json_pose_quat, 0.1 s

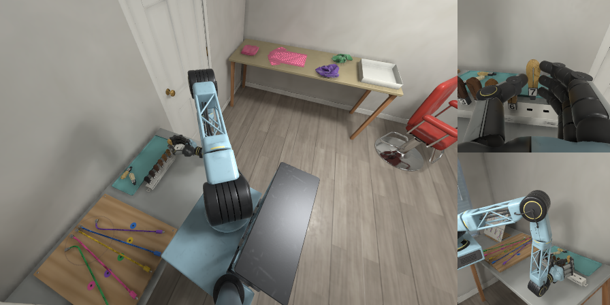R 634 -254 104, 98 19 1, 19 -98 -1, 20, tips 0 -24 176, 30 19 178, 0 20 178, -30 20 178. Base. Camera -25 140 967, 28 -50 -82, -87 -49 0
{"arm": {"position": [0.634, -0.254, 0.104], "rotation": [0.071, -0.702, -0.065, -0.706], "gripper": 0.020, "thumb": [0.000, -0.024, 0.176], "index": [0.030, 0.019, 0.178], "middle": [0.000, 0.020, 0.178], "ring": [-0.030, 0.020, 0.178]}, "base": [0.000, 0.000, 0.000]}

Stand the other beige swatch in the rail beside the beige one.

{"arm": {"position": [0.630, -0.254, 0.090], "rotation": [0.071, -0.702, -0.010, -0.709], "gripper": 0.005, "thumb": [0.000, -0.018, 0.173], "index": [0.030, 0.016, 0.177], "middle": [0.000, 0.016, 0.177], "ring": [-0.030, 0.019, 0.177]}}
